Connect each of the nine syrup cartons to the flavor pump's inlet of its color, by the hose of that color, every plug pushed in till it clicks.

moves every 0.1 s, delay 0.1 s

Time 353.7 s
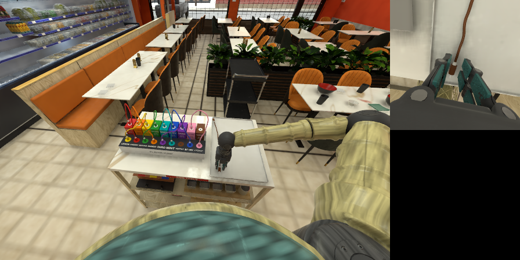C546 R535686357500600500598500481027e644583335 E489546

R500510500
R499506500
hold
R499501500500500500490
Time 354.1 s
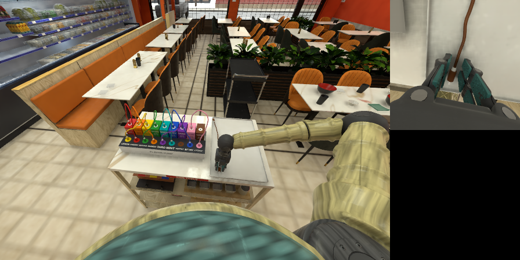C546 R535691357500600500598500481027e643585336 E489546

R499501500500500500490
R499501500500500500490
R500501499500500500484
hold
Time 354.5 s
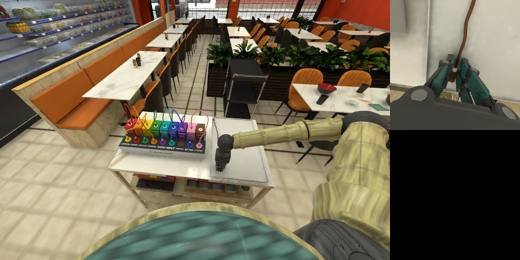C546 R535691357500600500598500481017e643585337 E489546

hold
hold
hold
R500494501
R499486502502500500500e503496497
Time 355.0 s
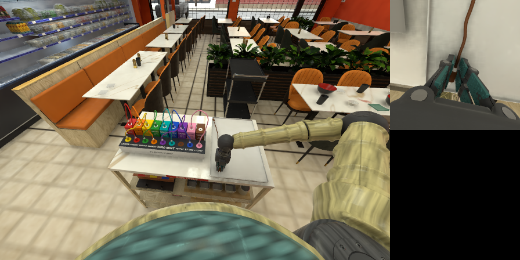C546 R535691357500600500598500481014e643585336 E489546

R498476507506500499500e504495496
R498470512511500498500
R497465519519499497500
R495463525526498496500
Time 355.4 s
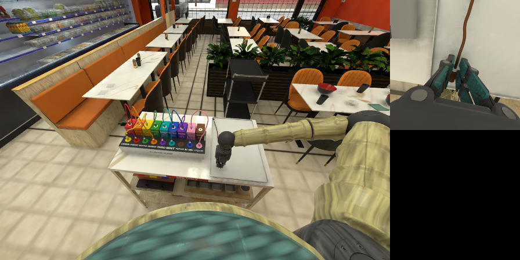C546 R535682360501600508598501481014e645582335 E489546

R494464529530494495500
R494466531533490496500
R493466531535484498500
R493466531536479500500
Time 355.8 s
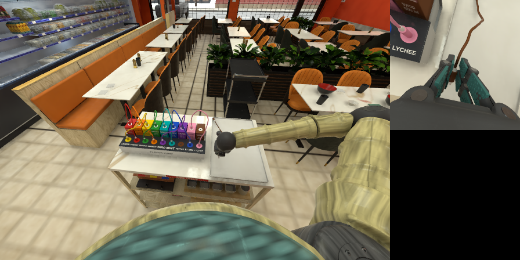C546 R533667372504587548599502490014e645578336 E489546

R493466530535479502500e523510473
R492468529534481504500e522512473
R488471530533487505500e509513488
R482477531530494505500e492518508
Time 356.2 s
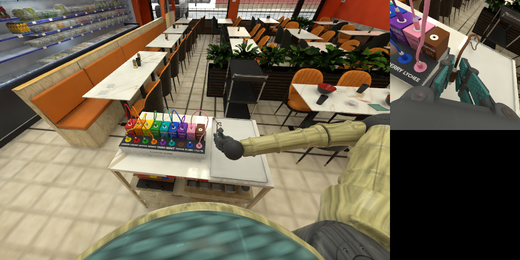C546 R530653386483553583598501519014e652581327 E489546

R474485531526503504500
R469493530522511504500
R466499527518517503500e438542552
R464504522514520501500e434555544
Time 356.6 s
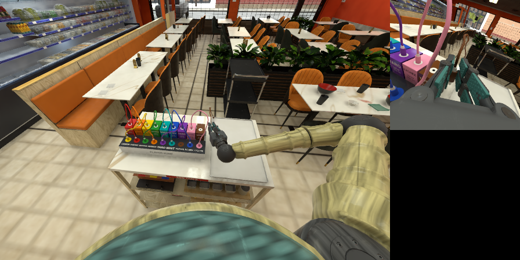C546 R520645399483517597598500518014e641590338 E489546

R468507515510519500500e442556531
R475507509506514500500e454541520
R483505504503508500500e471523512
R490503501
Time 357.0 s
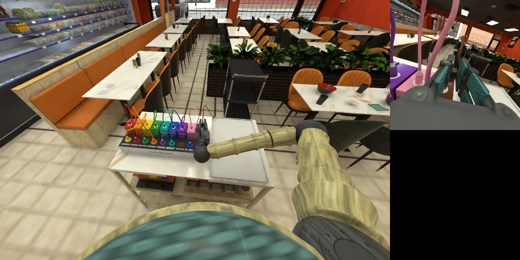C546 R508647406507502600600500493014e618609352 E489546

R495502500
R498501500
hold
hold
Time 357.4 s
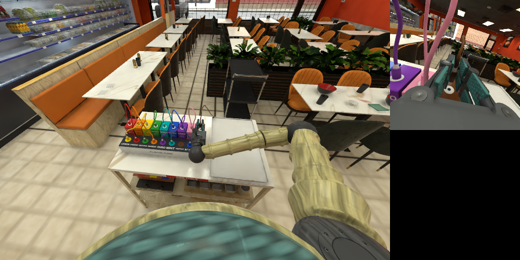C546 R505648407510501600600500490014e614612354 E489546

R500503499
R501506498
R501507499
R500506500
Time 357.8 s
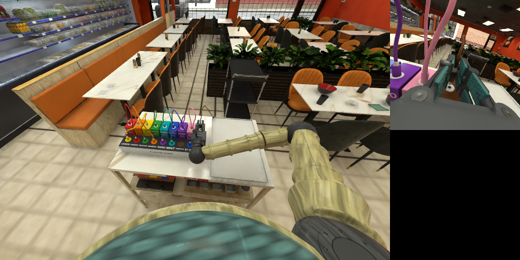C546 R505649406510501600600500490014e614612353 E489546

R500507500
R500508499
R499508499
R499509500
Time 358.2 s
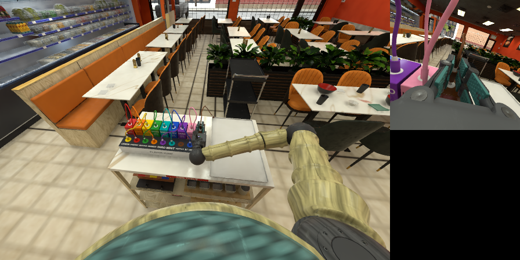C546 R505652406510500600600500490014e614614353 E489546

hold
hold
hold
hold
R499508500
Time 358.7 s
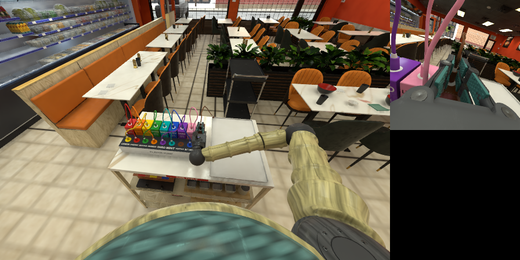C546 R505653407510500599599500490014e613614353 E489546

R499512500
R499514500
R499513500
hold
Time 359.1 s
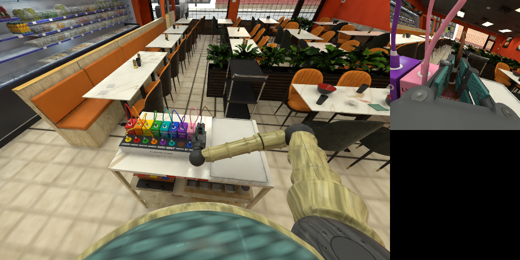C545 R505655407510499599599500490014e613615354 E489546

R499512500
R499508500
R499503500
R499502500
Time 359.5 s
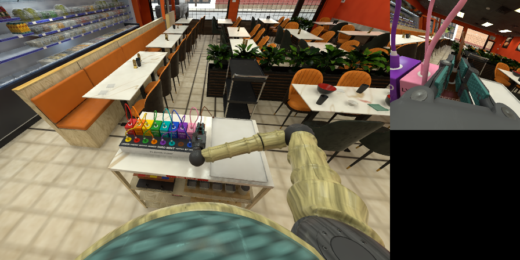C546 R505655407510499599599500490014e613615353 E489546

hold
hold
R499500500500500500500
hold
hold
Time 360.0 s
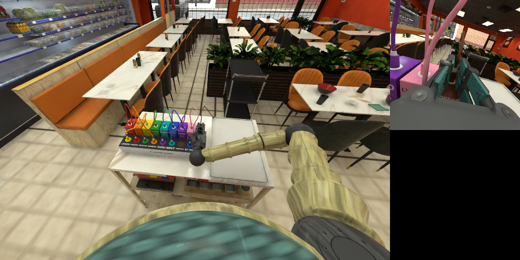C546 R505655406510500599599500490014e613615353 E489546

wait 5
R500500500500500500513
hold
hold
hold
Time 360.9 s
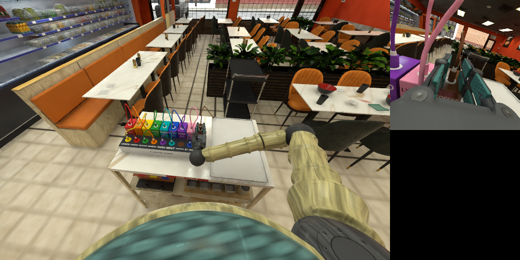C546 R506655406510500600600500490027e613615353 E489546

R499500499
R498500495
R498499490499499500500
R499497483498498499500
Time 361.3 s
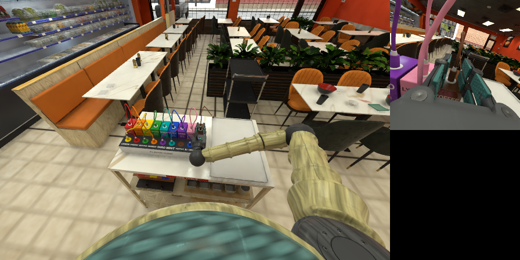C546 R505655406510500600600500490027e613615353 E489546

R503493480495497499500
R508489481490494499500
R514486484484492499500
R520484489478490498500
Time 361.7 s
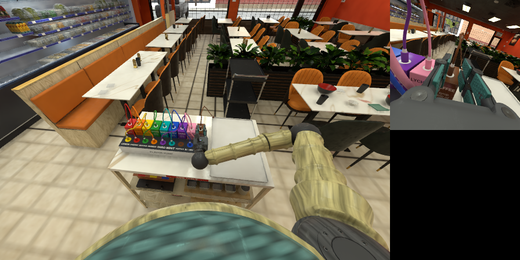C546 R507652398504509600600499496027e619611350 E489546

R523483494475489498500
R523485500475489497500
R521488506476489495500
R517493512477488493500
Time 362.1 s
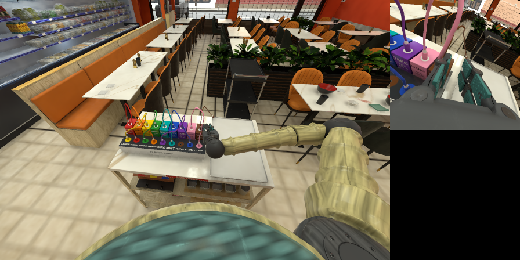C546 R516645395491541591599496512027e638594340 E489546

R514497517479486492500
R512499520481484491500e513475487
R511500522482483490500e508478493
R511500523481481490500
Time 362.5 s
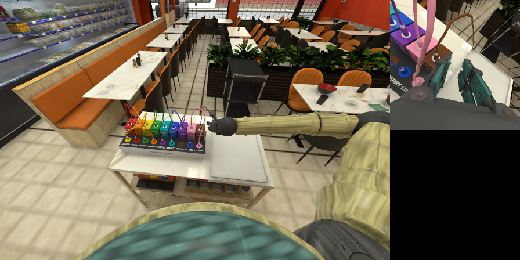C546 R523644401481568570594492533027e648581332 E489546

R511500523481479491500
R510501521482477492500
R510502521484475492500e489479511
R509505525487474493500e484483516
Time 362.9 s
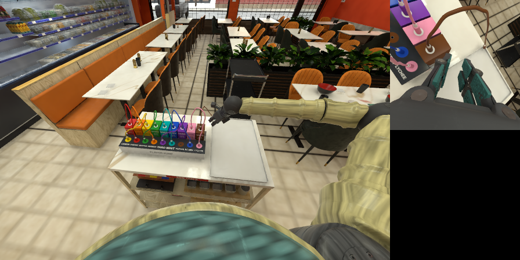C546 R527644411474587542578493562027e647571333 E489546

R507508529490472493500e480491520
R507514534493470493500e477501523
R508518539496469493500e475508524
R508520542499468494500
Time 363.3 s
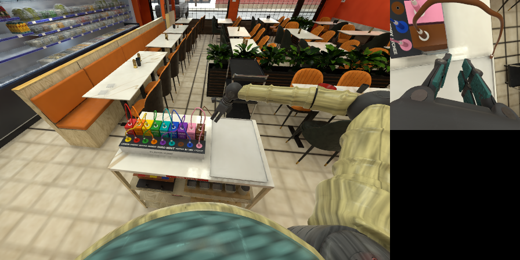C546 R531648424471594517545498589027e639567341 E489546

R507522544500466494500
R507522546501464494500
R507523547502463494500
R508524548502463495500
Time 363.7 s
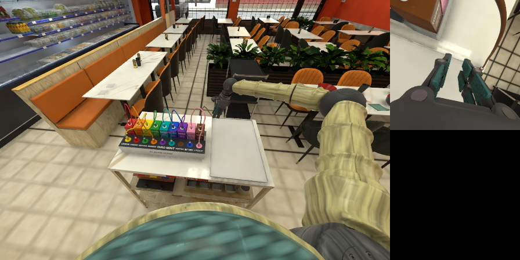C546 R535657444475597501496498600027e624572353 E489546

R508524550502463494500
R508525550503465494500
R507523546503470494500
R507519539503476494500
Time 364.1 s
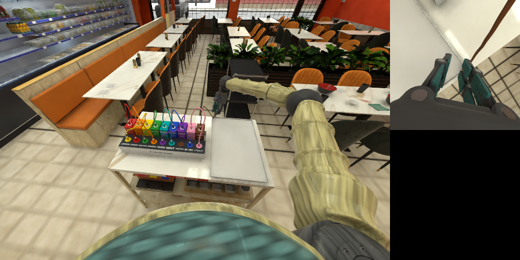C546 R539667465483598491445498584027e601581366 E489546

R505512528503483496500
R503508517502490497500
R502503508502495497500
hold
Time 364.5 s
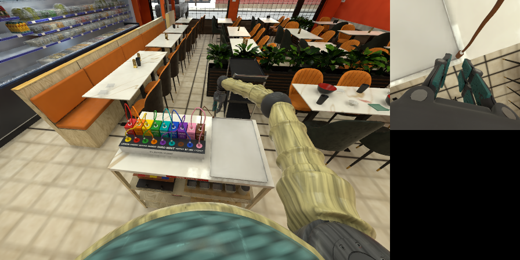C546 R541674477490599490425499566027e581587372 E489546

hold
R500500499500500500500
hold
R499500500
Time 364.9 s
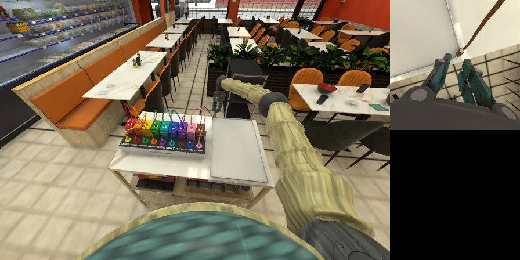C546 R541674478492599491424500565027e580587372 E489546

R499500500500501500500
R498501498499503503500
R497502496498507506500
R495505494496512511500
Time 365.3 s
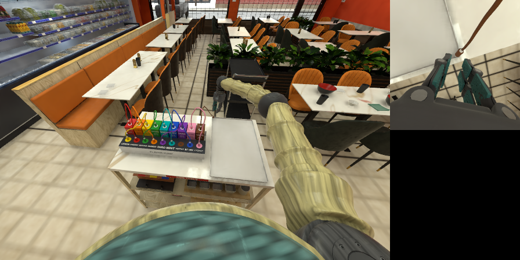C546 R541674478490599490425499566027e581588372 E489546

R492507492494516516500
R492509491493519518500
R491510491493519518500
R490511492494515514500
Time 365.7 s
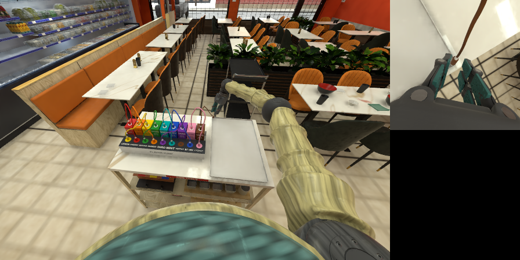C546 R538677475468594487443492582027e586594370 E489546

R489513494496510510500
R490514496498506506500
R492513497
R494509498
